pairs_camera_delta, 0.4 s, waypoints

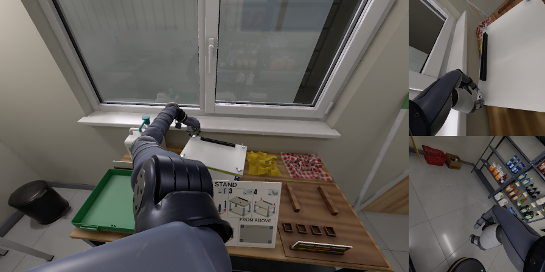R 544 392 293, 0 78 62, 43 56 -71, 7, tips 15 31 125, 16 62 125, 6 44 75, -9 41 66, -21 39 59. L -63 -6 929, -3 69 73, -98 13 -16, 8, tips 16 -31 125, 15 -63 126, 7 -44 74, -10 -40 66, -21 -39 59. Base. Head 72 39. Camera 797, 0 -78 -63

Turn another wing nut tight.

R: position x=+0 y=+0 z=+0 rotation rx=+0.0 ry=+0.0 rz=+0.0 grip=+1 thumb thumb_x=+0 thumb_y=+0 thumb_z=+0 index index_x=+0 index_y=+0 index_z=+0 middle middle_x=+0 middle_y=+0 middle_z=+0 ring ring_x=+0 ring_y=+0 ring_z=-1 little little_x=+0 little_y=+0 little_z=+0 | L: position x=+1 y=-6 z=-3 rotation rx=-1.3 ry=-19.5 rz=-16.6 grip=-1 thumb thumb_x=+0 thumb_y=+0 thumb_z=-1 index index_x=+0 index_y=+0 index_z=+0 middle middle_x=+0 middle_y=+1 middle_z=+0 ring ring_x=+0 ring_y=+0 ring_z=+0 little little_x=+0 little_y=+0 little_z=+0 | base forward=+0 left=+0 turn_left=+0.0 | head pan=-0.1 tilt=+0.0
